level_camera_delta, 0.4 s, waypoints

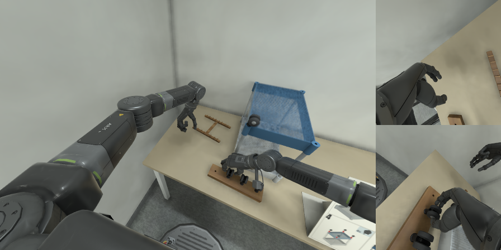R 214 651 312, 3 100 7, -88 -1 48, 37, tips 15 21 124, 23 73 126, 6 73 125, -10 40 66, -21 39 60. L 8 549 514, 33 89 -32, 91 -39 -13, 44, tips 15 -17 125, 24 -76 126, 6 -76 125, -10 -40 66, -21 -39 59. Base. Head 19 45. Camera 719, 0 71 70, 100 0 0

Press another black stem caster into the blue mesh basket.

R500509500500501499499t500500501i500500500m500499500r500500501l500500500 L500500500501501500499t500499500i500500500m500500500r500500500l500500500 B500500500
